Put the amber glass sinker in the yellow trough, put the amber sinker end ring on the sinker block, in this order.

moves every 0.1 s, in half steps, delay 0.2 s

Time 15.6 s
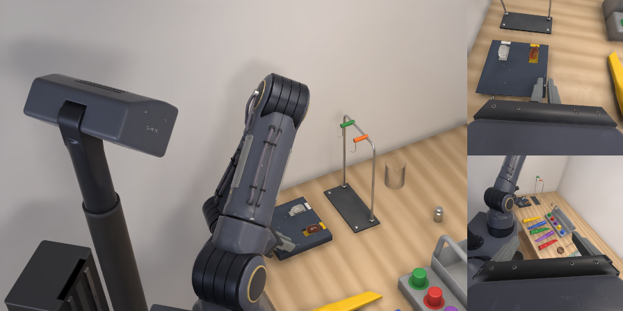C541 R513732402527552581594468489110e420699361 L504838557561574527540500408009e503725545

L494500497
L496498497
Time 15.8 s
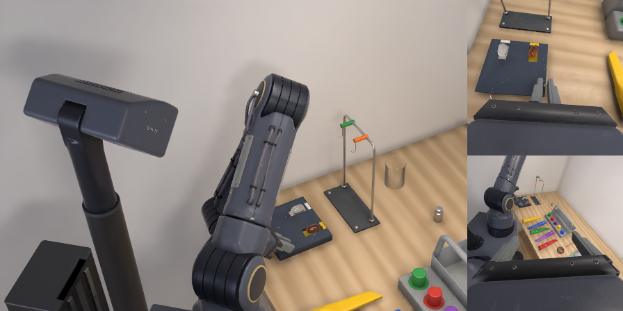C541 R513732402527552581594468489110e420699361 L503838557561574527540500408009e503725545

hold
L499498498
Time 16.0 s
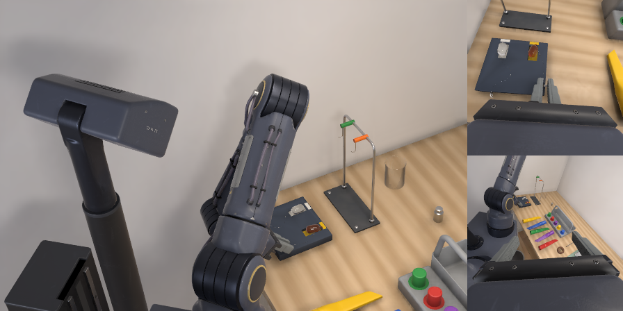C541 R513732402527552581594468489110e420699361 L503838556561574527540500408009e503726546

hold
hold
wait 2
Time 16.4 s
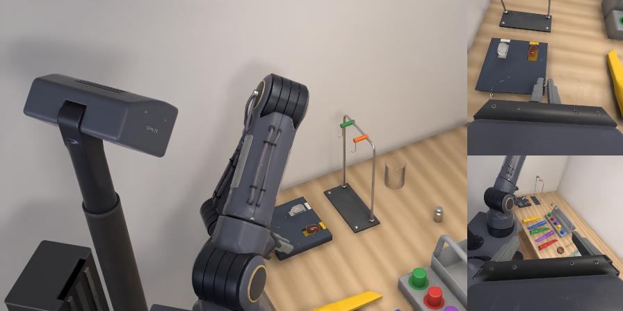C541 R513732402527552581594468489110e420699361 L503838556561574527540500408009e503725546

L497500511
L492498527
L485500544
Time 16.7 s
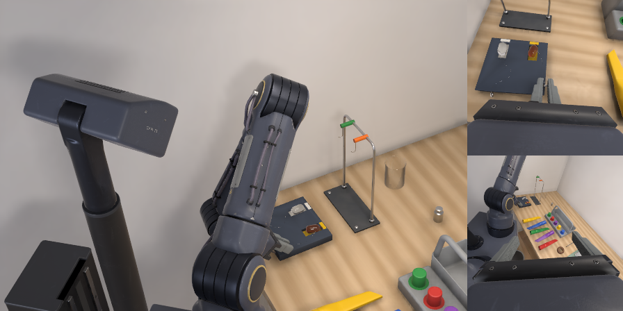C541 R513732402527552581594468489110e420699361 L503838556561574527540500408009e503725546

L481500553
L481504553
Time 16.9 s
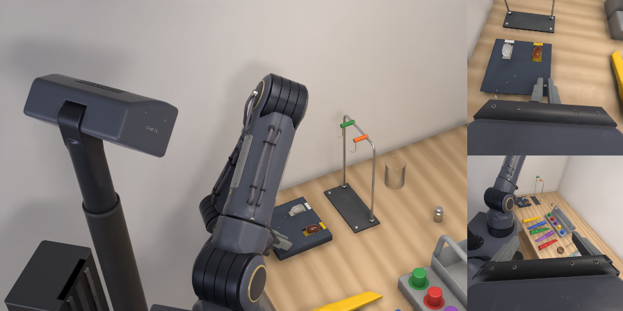C541 R514732402527552581594468489110e420699361 L502838560561574527540500408009e502726546

L485506544
L490506528
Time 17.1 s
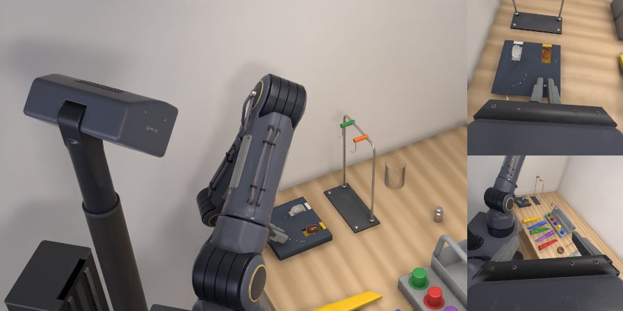C541 R513732402527552581594468489110e420699361 L500838565561574527540500408009e502726547

L495504512
hold
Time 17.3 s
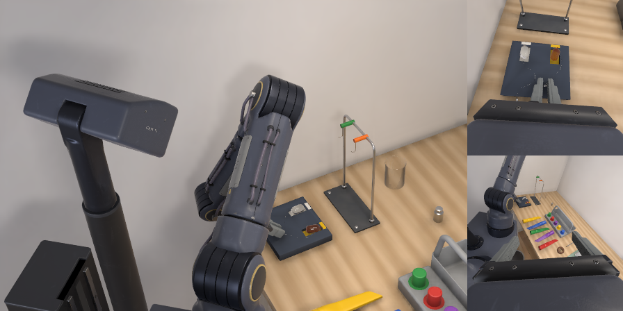C541 R513732402527552581594468489110e420699361 L498839570561574526540500408009e501728548

hold
hold
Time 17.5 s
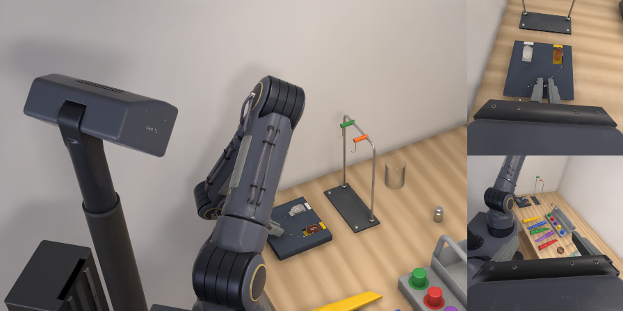C541 R513732402527552581594468489110e420699361 L498840572561574526540500408009e501729549

L500498500
L500498500500500500511
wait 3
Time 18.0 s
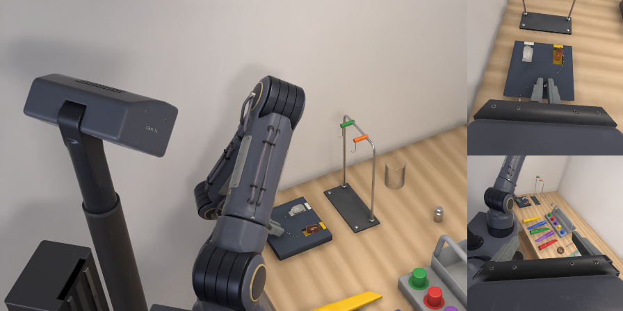C541 R513732402527552581594468489110e420699361 L498840572561574527540500408009e501729549

hold
hold
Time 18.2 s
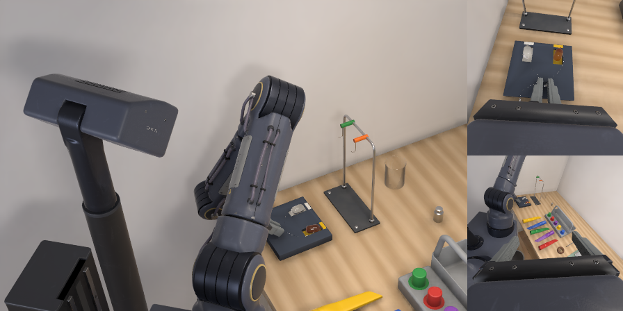C541 R513732402527552581594468489110e420699361 L498840572561574527540500408009e501729549

L499496498
L499484498
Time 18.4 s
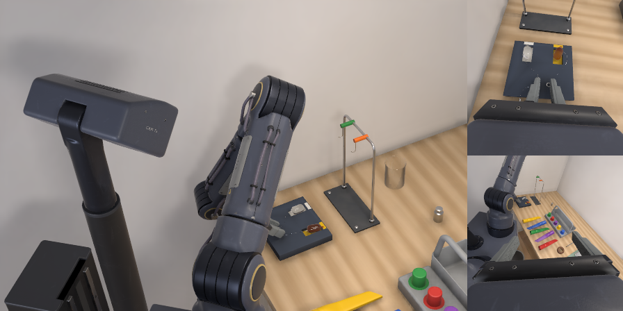C541 R513732402527552581594468489110e420699361 L498840572561574527540500408020e501729549

L496466497500500500520
L487440489
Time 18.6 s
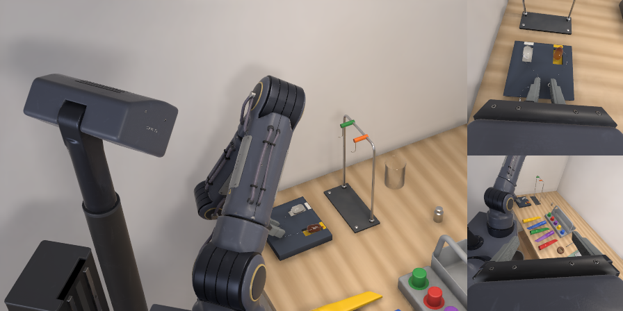C541 R513732402527552581594468489110e420699361 L498840572561574527540500408020e501729549

L476422481500500500526
L469412476
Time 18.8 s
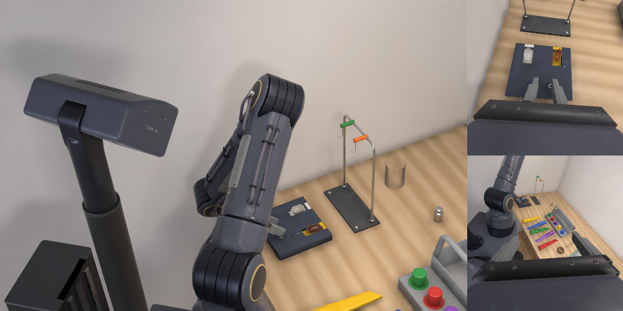C541 R514732402527552581594468489110e420699361 L498836572561575527540500408034e500725547

L469412476500500500516
L475430479
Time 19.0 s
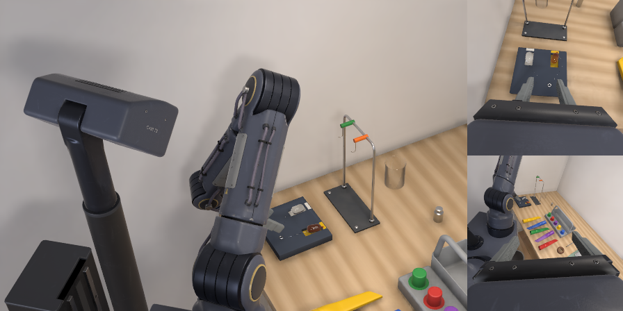C541 R514732402527552581594468489110e420699361 L495828570561575527540500408054e498718541

L484452486
L492478493
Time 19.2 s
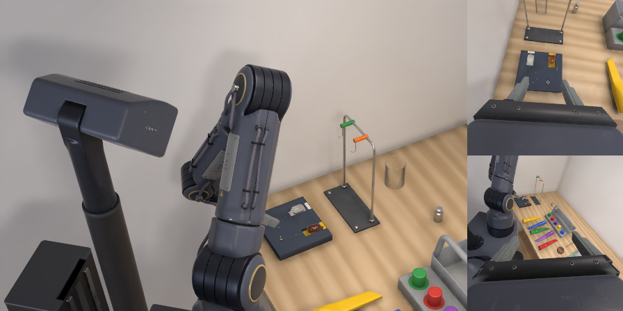C541 R513732402527552581594468489110e420699361 L493821568561575527540500409067e493709532

L497492499
hold
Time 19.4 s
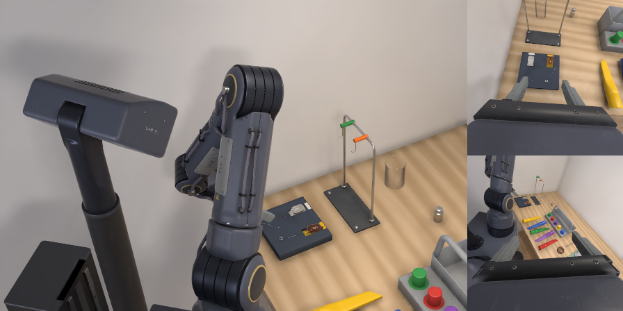C541 R513732402527552581594468489110e420699361 L490814566561575527540500409070e490704527

hold
hold
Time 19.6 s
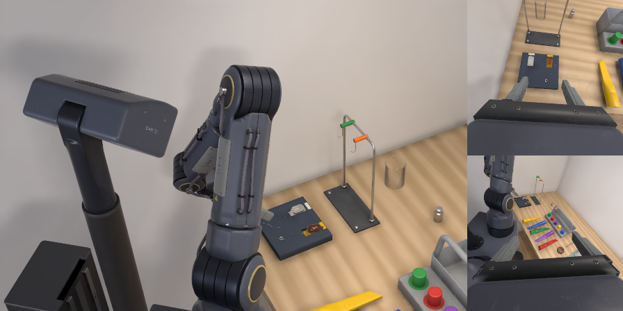C541 R513732402527552581594468489110e420699361 L490812565561575527540500409070e490704525

L499498498
hold
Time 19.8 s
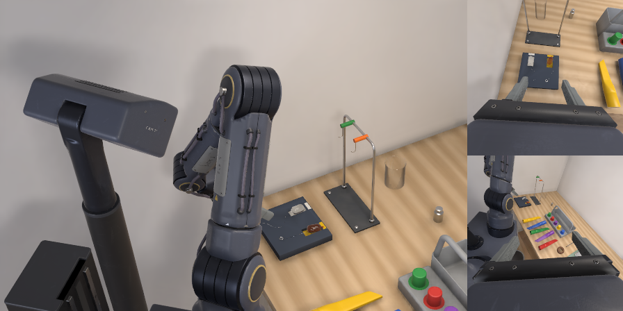C541 R513732402527552581594468489110e420699361 L490812566561575527540500408070e490704526

hold
hold
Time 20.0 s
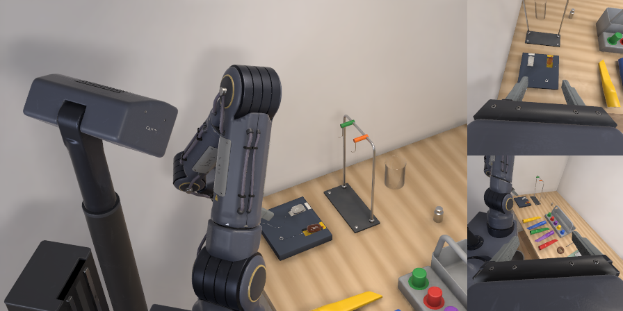C541 R513732402527552581594468489110e420699361 L490812566561575527540500408070e490704525

hold
hold
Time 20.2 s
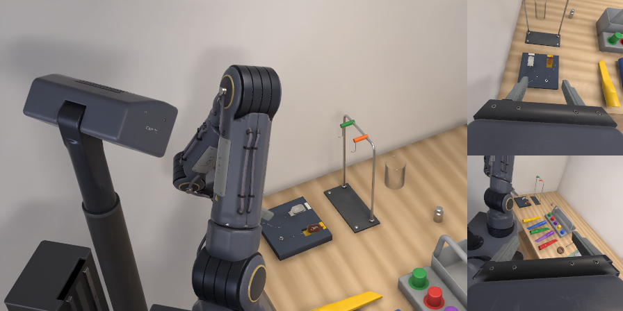C541 R513732402527552581594468489110e420699361 L490812565561575527540500408070e490703525

hold
